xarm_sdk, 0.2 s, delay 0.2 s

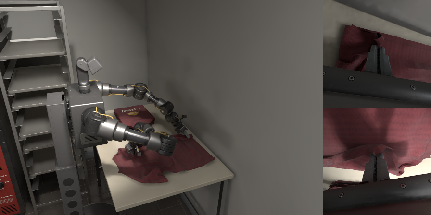R 310 -40 52, 3 47 -88, -95 -26 -17, 3. L 753 47 40, 59 -17 -79, 2 -97 22, 3. Base. Camera -16 -1478 1079, 31 85 -43, 94 -34 1
right.set_servo_cartesian([309.5, -39.9, 52.0, -169.2, 26.1, -69.7])
right.set_gripper_position(26)
left.set_servo_cartesian([753.5, 47.0, 40.2, 164.2, -34.8, 10.4])
left.set_gripper_position(21)
base.move(0.0, 0.0, 0.0)

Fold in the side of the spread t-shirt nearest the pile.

right.set_servo_cartesian([309.8, -44.6, 36.9, -168.4, 25.7, -67.3])
right.set_gripper_position(43)
left.set_servo_cartesian([752.8, 44.6, 30.4, 163.3, -34.5, 10.9])
left.set_gripper_position(40)
